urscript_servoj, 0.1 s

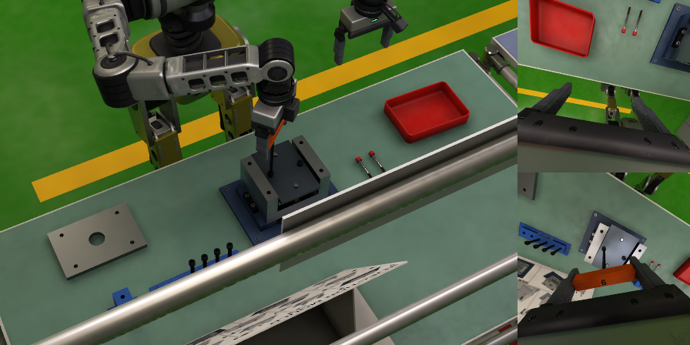R joints 105 23 -86 79 -78 103 -155, 487 -96 1163, 0 0 -100, -55 84 0, 89. L joints 120 57 -104 117 -70 93 -127, 371 224 1131, 0 0 -100, -11 -99 0, 110. Torso joints 477. Base. Camera 1295 -699 2374, -49 35 -80, 56 83 2
servoj([1.8321, 0.4071, -1.4937, 1.3811, -1.3636, 1.7937, -2.7138]) # right
rq_move(48) # right
servoj([2.1012, 0.9911, -1.8110, 2.0476, -1.2224, 1.6262, -2.2174]) # left
rq_move(0) # left
set_torso([0.477])
set_base([0.000, 0.000, 0.0000])

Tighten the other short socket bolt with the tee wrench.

servoj([1.8225, 0.4111, -1.4975, 1.3908, -1.3701, 1.7844, -2.7109]) # right
rq_move(71) # right
